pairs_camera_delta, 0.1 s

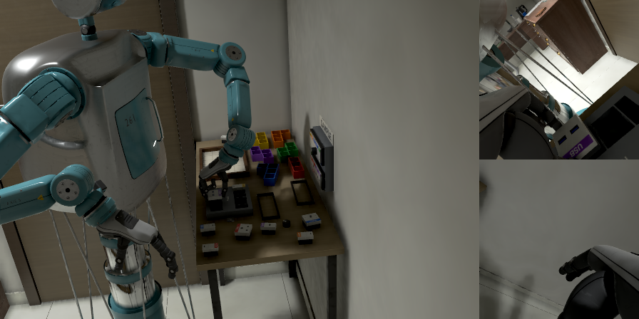R -190 218 987, 8 90 43, 97 2 -23, 96, tips 15 -12 123, 21 106 124, 4 106 125. L -82 114 1579, 10 89 44, 99 -13 4, 25, tips 15 -19 124, 15 -73 125, 7 -45 63. Base. Camera 841, -8 -90 -43

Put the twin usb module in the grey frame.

R: position x=+0 y=+0 z=+0 | L: position x=+1 y=+7 z=+2 rotation rx=+0.2 ry=-0.1 rz=+0.2 grip=-15 thumb thumb_x=+1 thumb_y=-20 thumb_z=-4 index index_x=+2 index_y=+19 index_z=-4 middle middle_x=+0 middle_y=+0 middle_z=+0
